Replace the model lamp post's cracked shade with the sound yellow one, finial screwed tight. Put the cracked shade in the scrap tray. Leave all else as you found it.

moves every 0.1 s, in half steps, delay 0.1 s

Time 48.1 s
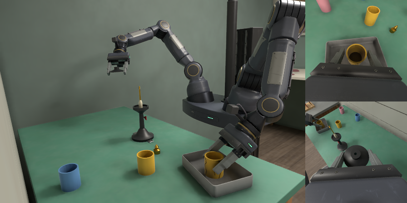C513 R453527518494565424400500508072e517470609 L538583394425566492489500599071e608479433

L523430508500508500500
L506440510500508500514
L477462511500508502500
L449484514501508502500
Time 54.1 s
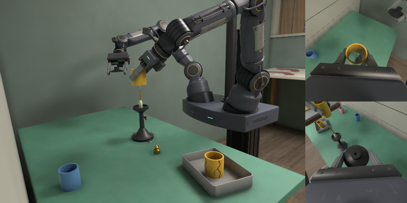C513 R453527518494565424400500508072e517470609 L482524458432565535546501589054e592461462

L497520573500510500500
L500544543502506500500
L502564519
L501572504
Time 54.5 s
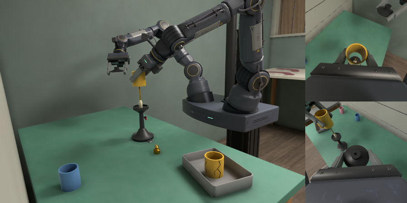C513 R453527518494565424400500508072e517470609 L481530472434564539551500586054e590460464

L502574499
L502570499
L502552499
L502534499
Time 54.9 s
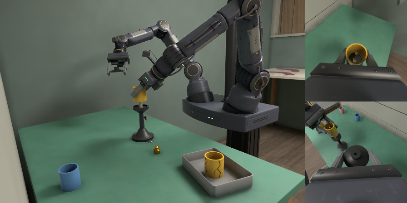C513 R453527518494565424400500508072e517470609 L481546472434564539551500586054e585464459

L504516501
L502508500
hold
L502498500
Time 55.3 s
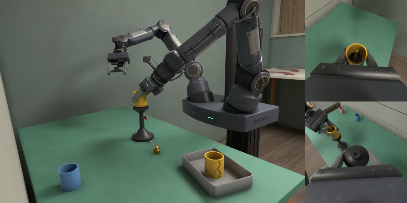C513 R453527518494565424400500508072e517469609 L481550472434564539551500586054e583466457

hold
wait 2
L502500499
L502502499
L504506499
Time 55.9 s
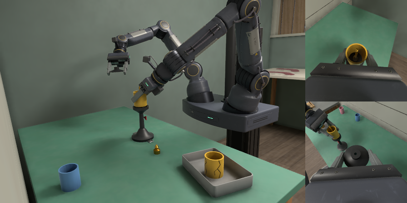C513 R453527518494565424400500508072e517469609 L481550472434564539551500586054e583466457

L504508501
L502510500
L502510500
hold
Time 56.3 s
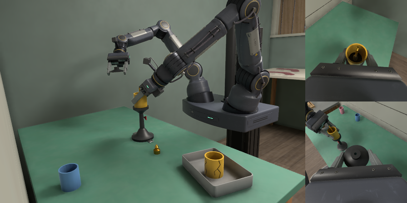C513 R453527518494565424400500508072e517469609 L481551472434564539551500586054e582467456

hold
L502500500498500500519
hold
hold
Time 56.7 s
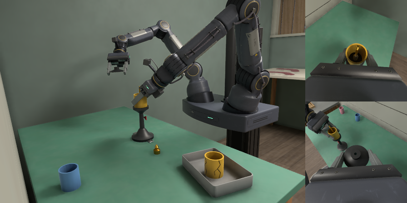C513 R453527518494565424400500508072e517469609 L481552472434565539551500586054e582467456

hold
hold
hold
hold
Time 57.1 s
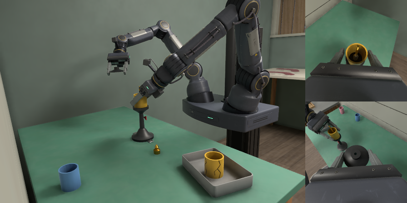C513 R453527518494565424400500508072e517470609 L481552472434565539551500586073e582467456

hold
R509498490 L512490495
R516500477 L524478487
R529500456 L540462473
R540502438 L551454461499500498500
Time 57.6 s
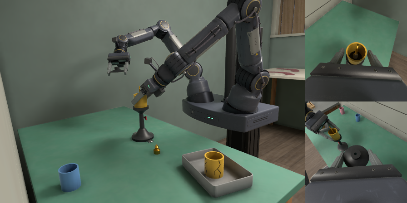C513 R454527516494565424400500508072e517469609 L483550471434565539551500586073e584466457

R549504424 L549466442493498486500
R553504416 L540484429487496476477
R554504412 L527502424485494470500
R557504409 L518518424483492467500
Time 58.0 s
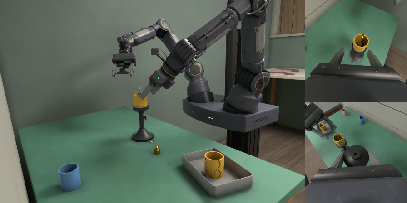C513 R464528500494565424400500508072e515468603 L492544459440572535550500587073e592462460

R557504411e485500451 L513530429482492465500
R554504414 L512538435481494467500
R553502416 L511550445481494467500
R550506422 L511562453484492465500
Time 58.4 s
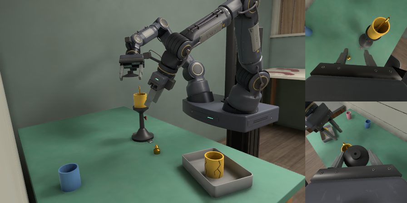C513 R475529480494565424400500508072e512468592 L495549443459588522545499589050e583464463

R537518441 L510576465484492465500
R526528461 L510588474484492465500
R514530483 L511592482485492468500
R507524496 L512588486487494470500
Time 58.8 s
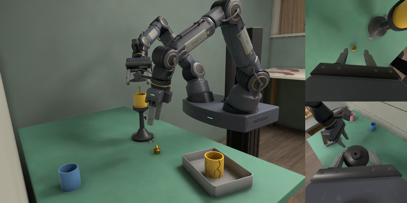C513 R483533467494565424400500508072e511468581 L497566435482598509540499592050e568471465

R502514500 L509568490489496477500
R502504500 L505540495493496486500
R502500500 L505518497495498495500
hold
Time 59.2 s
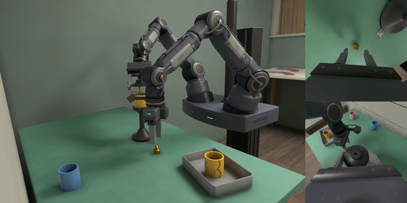C513 R484537466494565424400500508072e510468579 L499581432500600501536499593050e555480468

hold
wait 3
L500498502
hold
hold
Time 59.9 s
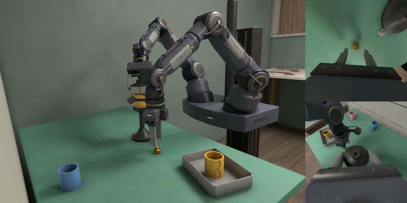C513 R484537466494565424400500508072e510469579 L499581432500600500536500593050e555480468

hold
L502500500500500500491
R501500502 L502504500
L502508500
R501502502 L501510502
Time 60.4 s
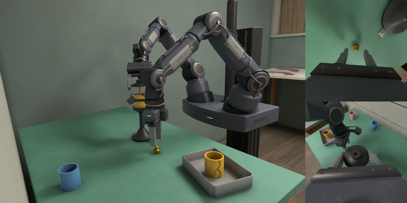C513 R484537466494565424400500508072e510469579 L499582432500600500536500593042e555480468

R502504500 L501510502
R502508500 L502510500
R502510500 L502510500
R501510502 L502510500
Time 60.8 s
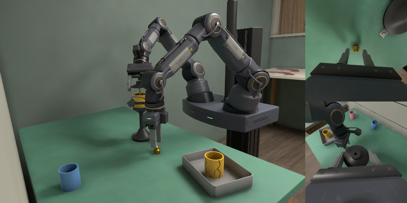C513 R484539466494565424400500508072e510469579 L499584432500600500536500593041e554481468

R501508502 L502510500
R502508500 L502510500
R502510500 L502510500
R502510500 L502510500
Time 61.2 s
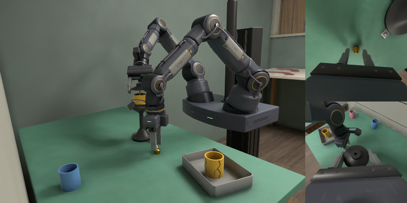C513 R484541466494565424400500508072e509470578 L499587432500600500536500593041e553482467

R501508502 L502510500
R501508502 L502510500
R502510500 L502510500
R502510500 L502510500
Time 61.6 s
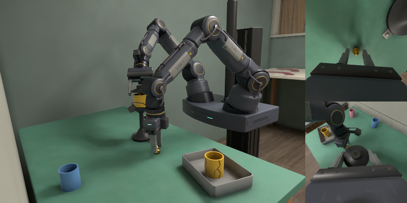C513 R484543466494565424400500508072e508470578 L499589432500600500536500593041e552483467

R502508500 L501510502
R502508500 L501508502
R502510500
R501508502 L502500500
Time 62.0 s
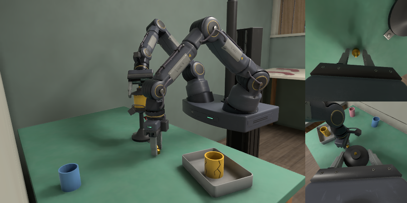C513 R484546466494565424400500508072e507471577 L499592432500600500536500593041e551485467

R501504502
hold
hold
R502502500500500500520 L500498500500500500478
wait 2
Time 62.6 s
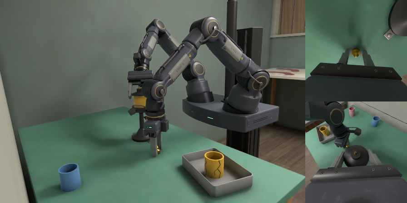C513 R484546466494565424400500508072e506472577 L499592432500600500536500593041e551485467

hold
hold
hold
hold
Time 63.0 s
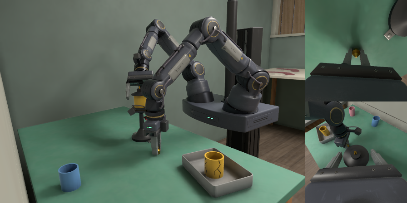C513 R484547466494565424400500508092e506472577 L499592432500600500536500593024e551485467

hold
R504490509 L502488500
R503482521 L502472500
R503468540 L501446502500498500500
R499456555e516488560 L501424502
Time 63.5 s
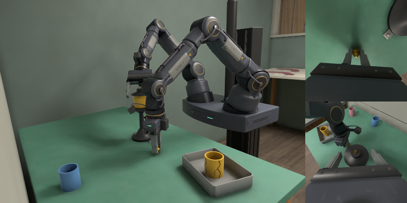C513 R484545468494565424400500508092e507471579 L499589432500600500536500593024e552483467

R485452570 L501406504500498500500
R469458579 L499398506500496500500
R454468581 L498394508
R446476579 L498396510500496500500
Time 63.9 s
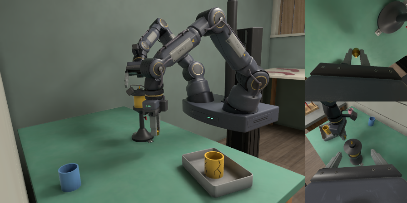C513 R480536482494565424400500508092e512468594 L499570433500600500534500594024e558476470

R440478578 L497396512
R440478578 L497396512500496498500
R439478580e505510538 L496394516
R442480577e502510533 L495400521500496500500
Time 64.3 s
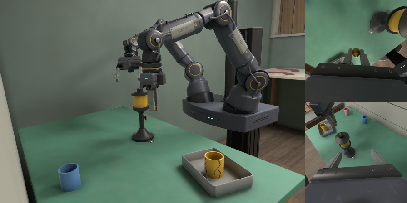C513 R468531499494565424400500508092e515469604 L498548435500600500531500595024e564470473

R448482572e500508527 L487416538
R454482561e500508518 L480434557500496500500
R469488542 L471460577500496500500
R481492526 L466480590500496500500
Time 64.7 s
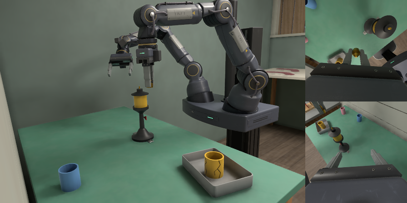C513 R456527515494565424400500508092e516470611 L495530443500600500529500596024e565468478

R493496513 L465494594
L468500589500498500500
R502498499 L474510572502498500500
L484520550
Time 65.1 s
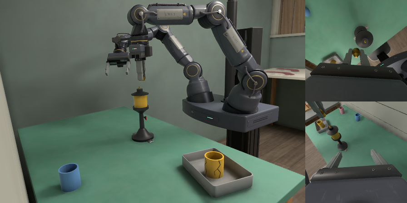C513 R453527518495565424400500508092e516471611 L487528463500600499527501596024e562468486

L491526527
L500522510500498502500
L504514501
hold
